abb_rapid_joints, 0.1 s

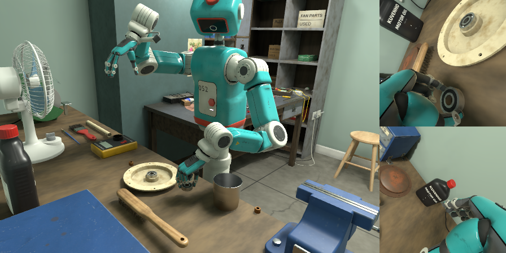R joints 94 3 -48 76 42 -111 49, 416 3 1188, 0 0 -100, 100 0 0, 63, tips 10 -8 81, 14 69 82, 3 70 83, -8 70 80, -19 69 68. L joints 10 33 -6 107 45 -71 -15, 342 183 898, -1 0 -100, -87 50 1, 16, tips 10 -13 82, 10 -49 83, 4 -29 44, -7 -26 39, -14 -26 35. Torso joints 428. Camera 777 648 1288, -65 -69 -33, -73 68 2
T_ROB_R: MoveAbsJ [94.1,3.5,-48.2,75.9,41.9,-110.7,49.0], vmax, fine, tool0;
T_ROB_R: g_MoveTo 63.4;
T_ROB_R: Set_thumb [9.8,-7.6,81.3];
T_ROB_R: Set_index [13.9,69.4,82.1];
T_ROB_R: Set_middle [2.6,69.8,82.7];
T_ROB_R: Set_ring [-8.3,70.1,80.3];
T_ROB_R: Set_little [-18.6,68.6,67.6];
T_ROB_L: MoveAbsJ [10.0,33.0,-6.5,106.7,44.8,-71.5,-15.1], vmax, fine, tool0;
T_ROB_L: g_MoveTo 16.3;
T_ROB_L: Set_thumb [9.9,-12.7,81.9];
T_ROB_L: Set_index [10.1,-49.3,82.9];
T_ROB_L: Set_middle [3.8,-28.5,43.9];
T_ROB_L: Set_ring [-6.5,-26.5,39.1];
T_ROB_L: Set_little [-14.1,-25.7,35.3];
Set_torso [428.0];

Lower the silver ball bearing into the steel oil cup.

T_ROB_R: MoveAbsJ [93.9,3.5,-48.2,76.2,41.9,-110.7,49.1], vmax, fine, tool0;
T_ROB_L: MoveAbsJ [11.3,34.6,-2.2,115.3,45.0,-80.2,-7.4], vmax, fine, tool0;
T_ROB_L: g_MoveTo 1.6;
T_ROB_L: Set_thumb [11.1,-22.0,80.2];
T_ROB_L: Set_index [11.1,-39.2,81.1];
T_ROB_L: Set_middle [3.8,-28.5,42.5];
T_ROB_L: Set_ring [-6.6,-26.4,39.0];
T_ROB_L: Set_little [-14.0,-26.4,34.6];
Set_torso [428.9];
